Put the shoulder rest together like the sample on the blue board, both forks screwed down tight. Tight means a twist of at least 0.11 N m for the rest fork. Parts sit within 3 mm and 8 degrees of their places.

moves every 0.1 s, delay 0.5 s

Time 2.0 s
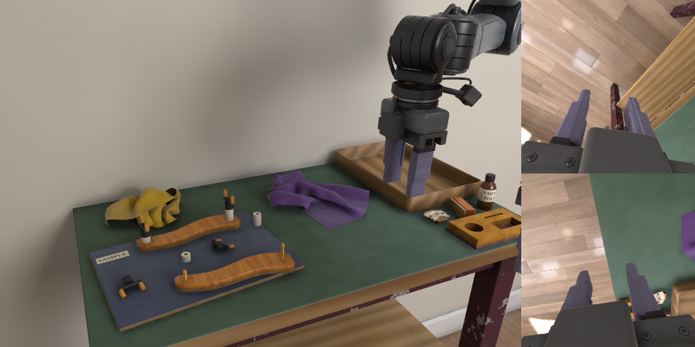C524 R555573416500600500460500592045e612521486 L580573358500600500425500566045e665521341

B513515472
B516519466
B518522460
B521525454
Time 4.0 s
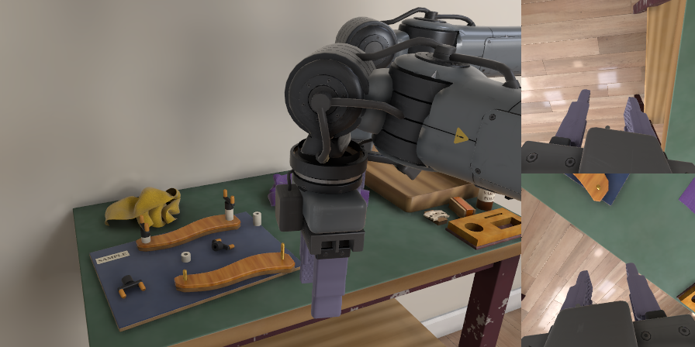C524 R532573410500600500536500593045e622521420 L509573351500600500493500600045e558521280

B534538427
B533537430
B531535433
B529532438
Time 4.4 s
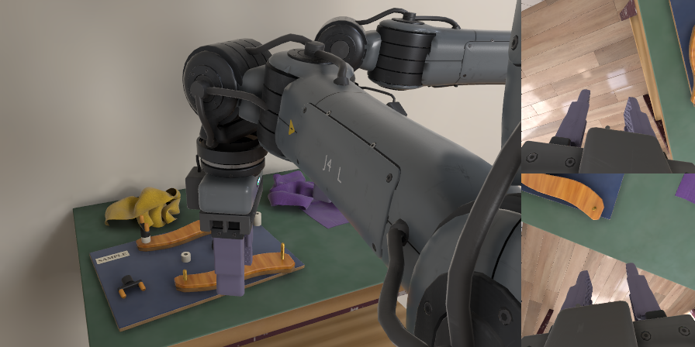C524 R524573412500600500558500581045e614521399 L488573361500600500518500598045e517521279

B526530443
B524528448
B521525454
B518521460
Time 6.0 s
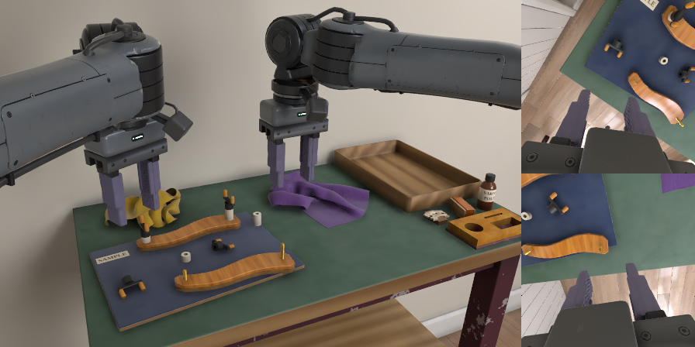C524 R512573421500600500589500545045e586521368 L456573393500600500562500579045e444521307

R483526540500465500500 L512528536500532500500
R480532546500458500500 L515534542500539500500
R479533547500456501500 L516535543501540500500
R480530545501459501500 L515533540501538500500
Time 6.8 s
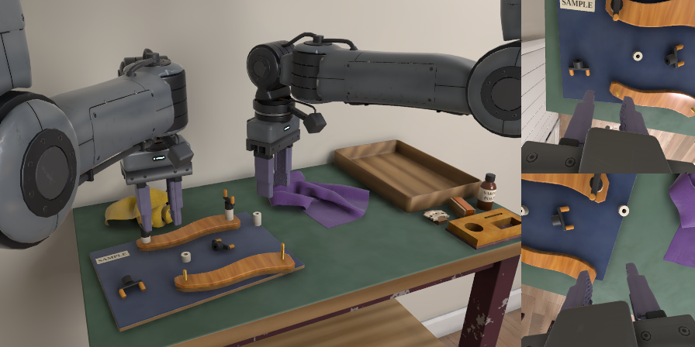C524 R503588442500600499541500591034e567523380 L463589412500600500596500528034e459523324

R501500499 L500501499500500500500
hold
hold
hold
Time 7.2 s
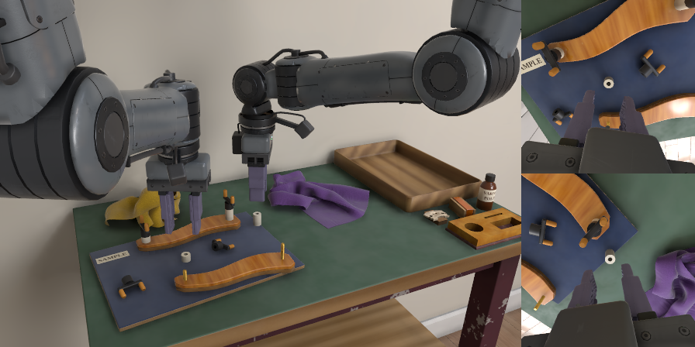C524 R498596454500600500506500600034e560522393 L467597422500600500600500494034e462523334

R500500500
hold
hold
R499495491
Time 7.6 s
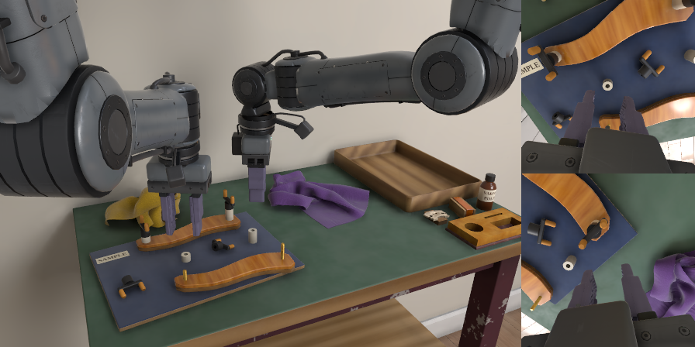C524 R498596453500600500506500600034e561522392 L467598422500600500600500494034e462523334

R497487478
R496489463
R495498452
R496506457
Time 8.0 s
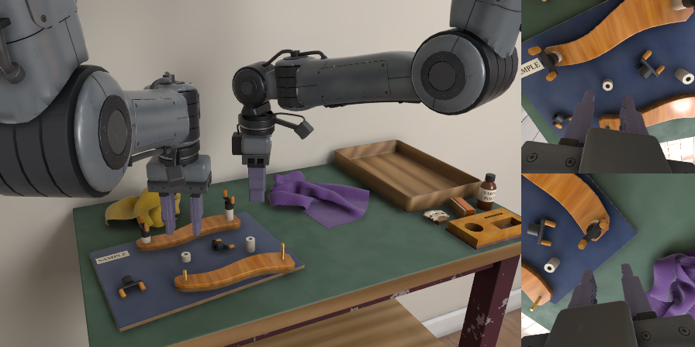C524 R498596453500600500506500600034e561522392 L467598422500600500600500494034e462523334

R497512471
R498510487
hold
R500500499
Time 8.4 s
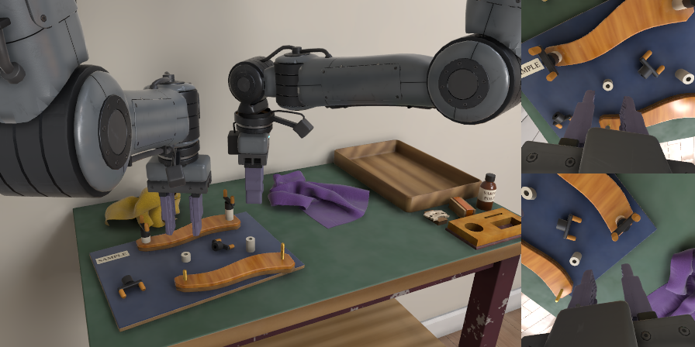C524 R496593439500600500506500600034e566523384 L467598422500600500600500494034e462523334

hold
R500501500
R499508500 L499507500
R499518500 L499518500
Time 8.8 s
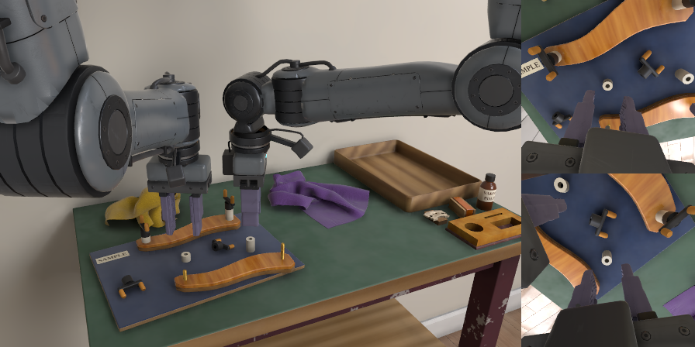C524 R495596431500600500506500600034e569523382 L467598422500600500600500494034e462523334

R500524500 L500524500
R500526501 L501526501
R500522501 L500522501
R500515500500500500476 L500515500500500500475
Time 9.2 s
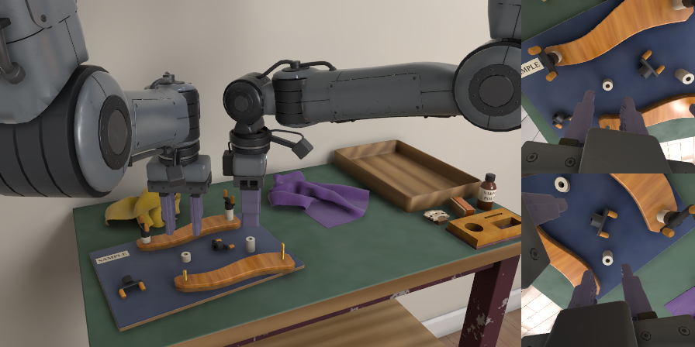C524 R495597430500600500506500600034e569523382 L467599422500600500600500494034e462523335

R500507500 L500507499
R500502500 L499502500
hold
L500500500
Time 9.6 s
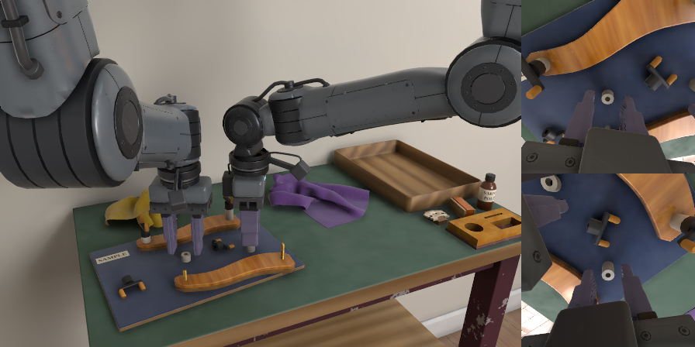C524 R495608431500600500506500600034e567523386 L467609422500600500600500494034e463522338

hold
hold
R500500500500500500490 L500500500500500501494
hold
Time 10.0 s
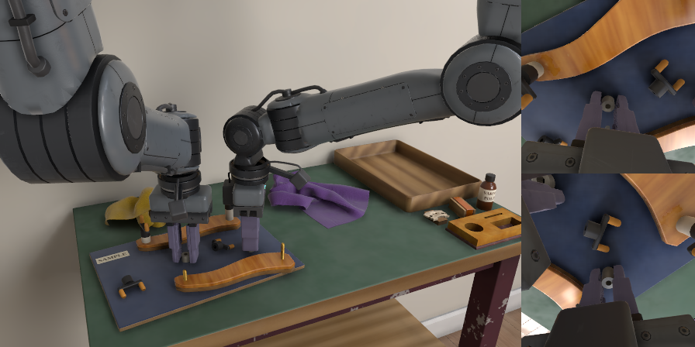C524 R495610431500600500506500600015e567523386 L467611422500600500600500494015e464522339

hold
hold
hold
hold
hold
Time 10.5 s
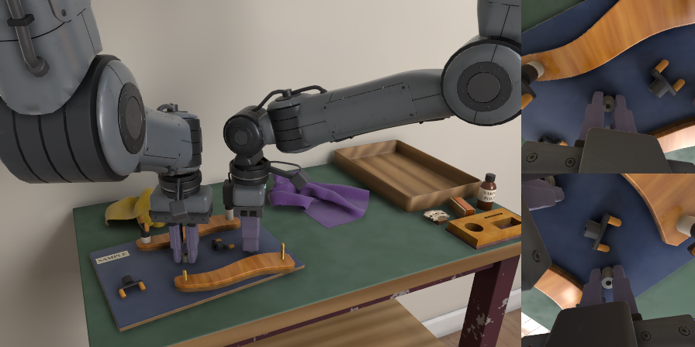C524 R495610431500600500506500600015e567523386 L467611422499600500600501494015e463522339

R500483499 L500483500
R503466497 L501467495500503500500
R518466484 L504472475500519500500
R533475471 L506485455500535500500
R534487468 L507495452499535499500
R524496479 L505499466499526499500
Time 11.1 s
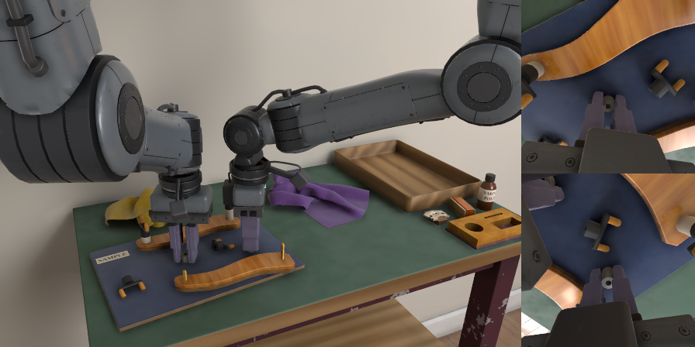C524 R495609430500600500506500600015e567523385 L467610422499600500600501494015e463522338

R512499492 L502499485500514500500
hold
R500500499
hold
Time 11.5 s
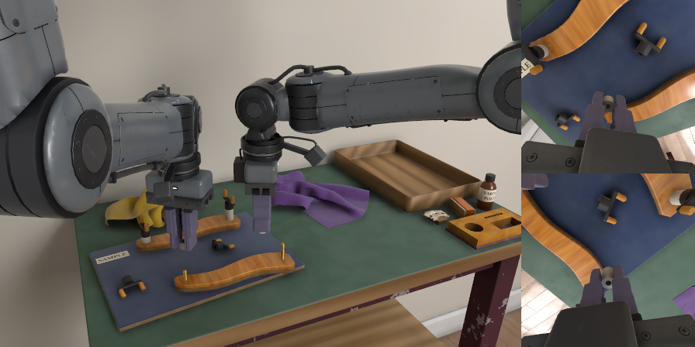C524 R504596422500600500506500600015e580522374 L469600409499600500592501461015e458523320

L500501500
R500503500 L499503500
R500505500 L499505500
R500506500 L500506500
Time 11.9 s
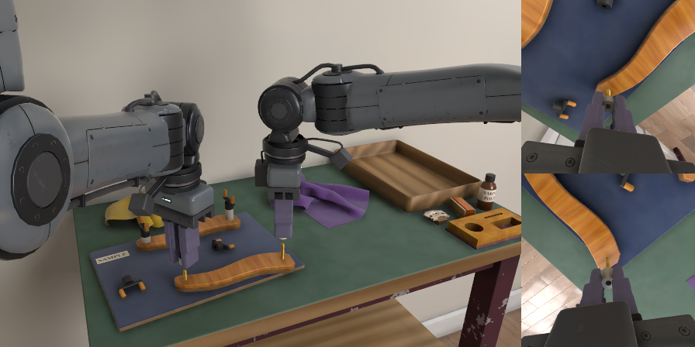C524 R509595418500600500506500600015e583522372 L470600403500600500584500445015e456523316

R500506500 L500506500
R501506500 L500506500
R500506500 L500506500
hold
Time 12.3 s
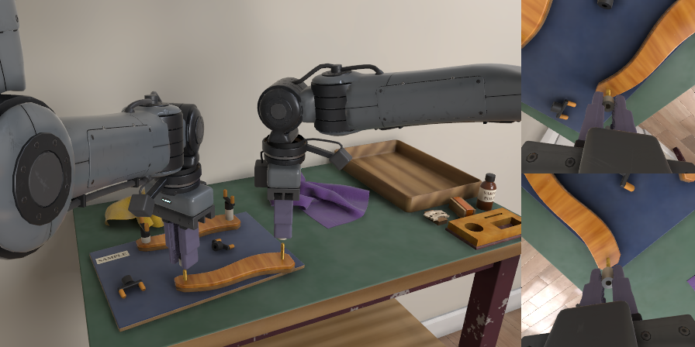C524 R509596418500600500506500600015e583522372 L470601403500600500584500446015e456523316

hold
L500500500
hold
R500501500 L500501500
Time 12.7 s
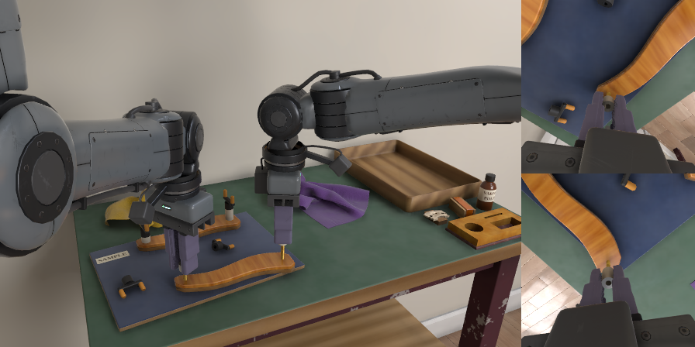C524 R509599418500600500506500600015e583522373 L470603403500600500584500446015e457523317

R500506500 L500505500
R500512500 L500509500
R500513501 L500508500
R501512500 L500505500
R500508500 L500503500
R500505500500499500513 L500501500500500500513
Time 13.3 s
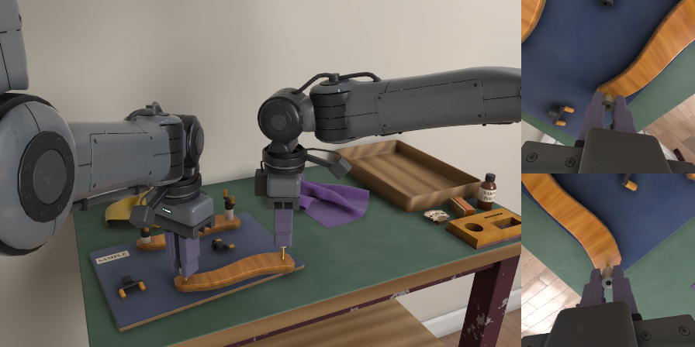C524 R509600418500600500506500600015e583522374 L470604403500600500584500446015e457523318

hold
hold
hold
hold
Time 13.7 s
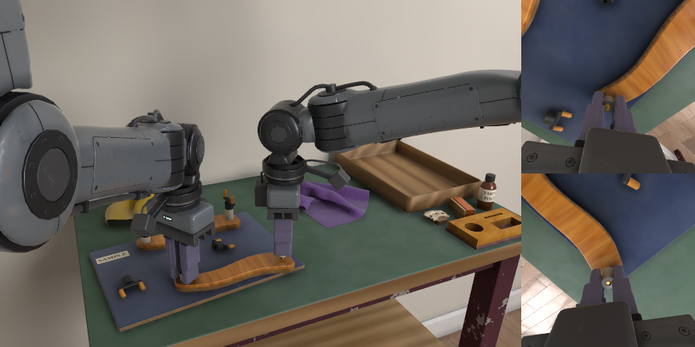C524 R509605418500600500506500600015e583522376 L470607403500600500584500446015e457523318

hold
hold
hold
R500498500 L500499500
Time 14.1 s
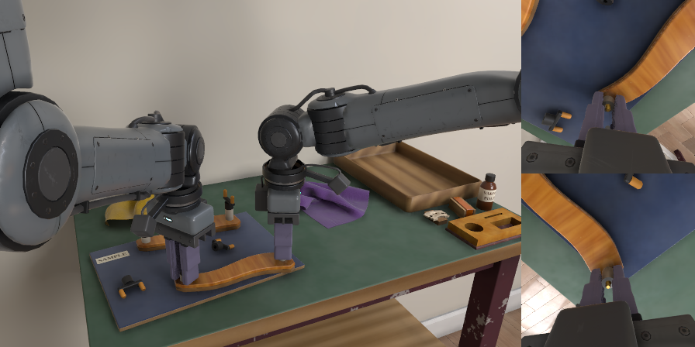C524 R509606418500600500505500600022e583522376 L470607403500600500584500446015e457523318

R500487500 L500490500
R500476500 L501481503500500500508
R500478500 L507479519500501500500
R500485500 L514481538500503500500
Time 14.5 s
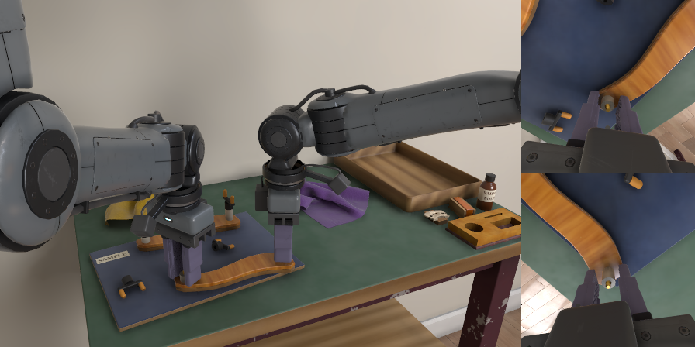C524 R509606418500600500505500600028e583522376 L470607403500600500584500446028e457523318

R500489502 L517487547500503500500
R500492501 L516494544500503500500
R500495499 L513498533
R500496499 L509500523500502500500
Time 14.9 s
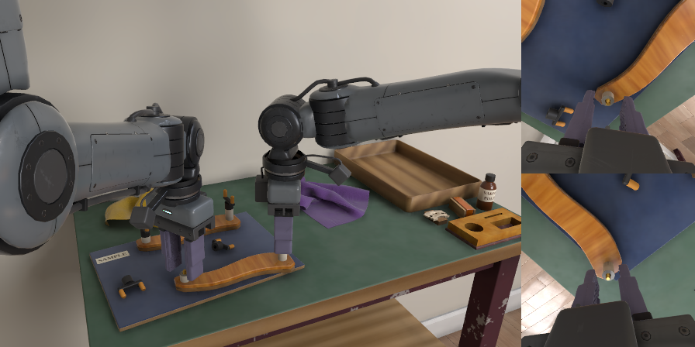C524 R509599418500600500505500600028e583522373 L470602404500600500584500445036e457523320

L504500511
hold
L500500499
hold
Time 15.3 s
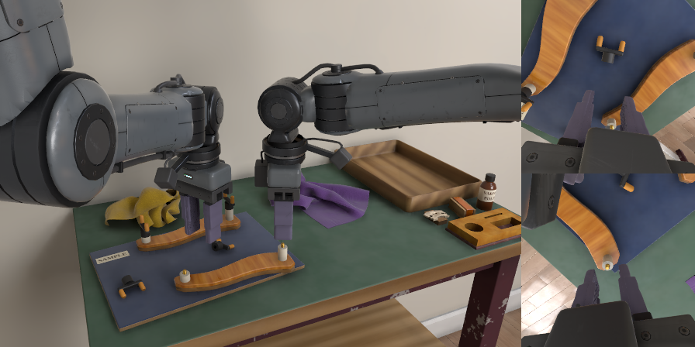C524 R509595419500600500505500600028e583522371 L477597424500600500581500442036e460522338

L500502500
L500511500
L500521500500501500500
L499525500
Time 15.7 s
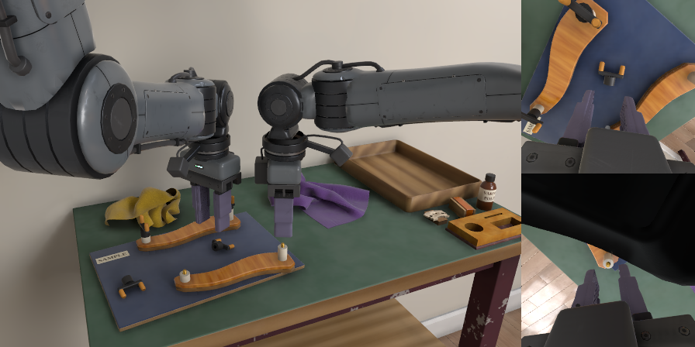C524 R509594418500600500505500600028e583522371 L478597428500600500580500441036e461521341

L499525500
L500519500
L501512500500500500474
L500506500
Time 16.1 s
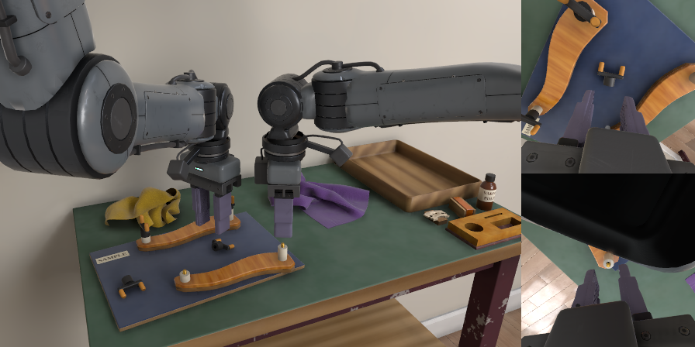C524 R509594418500600500505500600028e583522371 L479601428500600500580500441036e461521343

hold
hold
hold
hold
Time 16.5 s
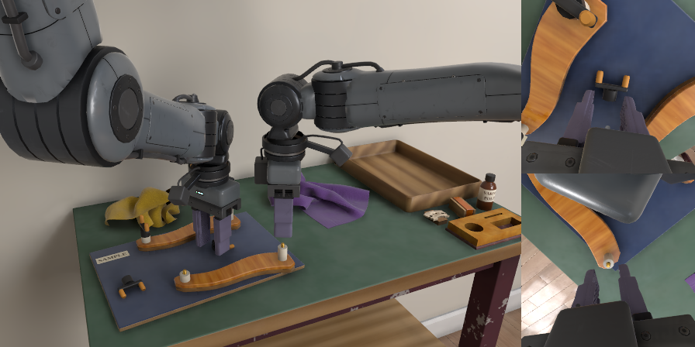C524 R509594418500600500505500600028e583522371 L478610428500600500580500440036e462520346

hold
hold
R500500500500500500527 L500485500
R499499499500499502500 L501471499501502498500
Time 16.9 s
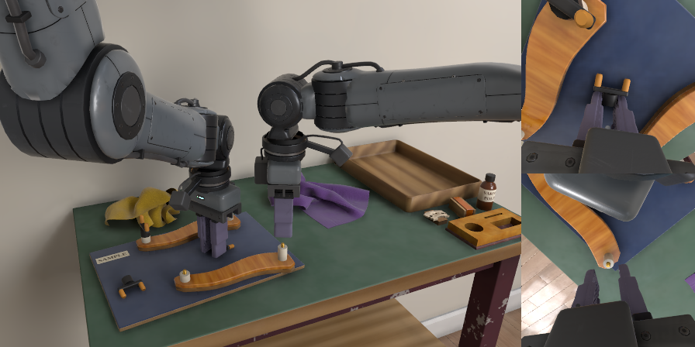C524 R509594418500600500505500600028e583522371 L478611428500600500580500440016e462520346

R492493497500492511500 L502468494508508493500
R485486494500484521500 L503471488516514487500
R483483491501481526500 L502475483522518485500e523503440
R483481492503480529500 L501478483525519485500
R483479493506480530500e478494474 L501480484527519486500
R482478492508480530500e497498494 L501481483529518488500
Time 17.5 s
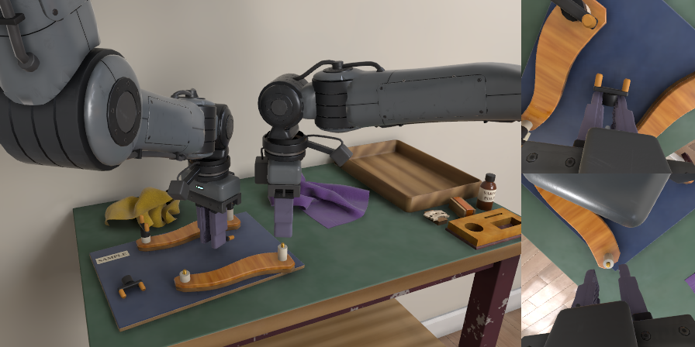C524 R508594418497600500503500600028e583521367 L479603428502600503578500438016e461522338

R484478491510481529500e509500501 L502481482530517489500
R484478491511484529500e512500503 L502481482530515490500
R485480493511487527500e510500503 L501483483528513491500
R488482495510490522500e512501506 L501485486523510493500
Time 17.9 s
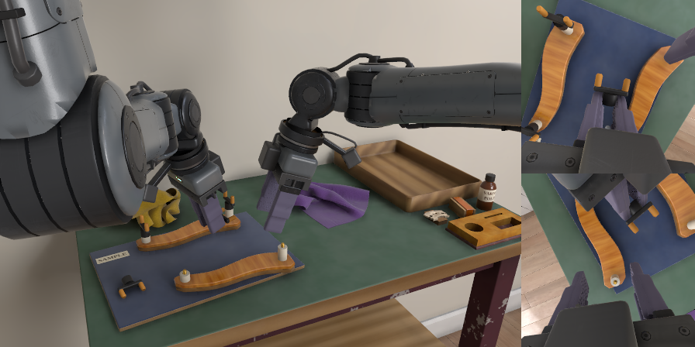C524 R501586415458591496475492596055e572518349 L480592421528591531559509420016e473522316

R494490498506495513500e511501505 L500491492514505496500
R499497500
hold
R499500500500500500500
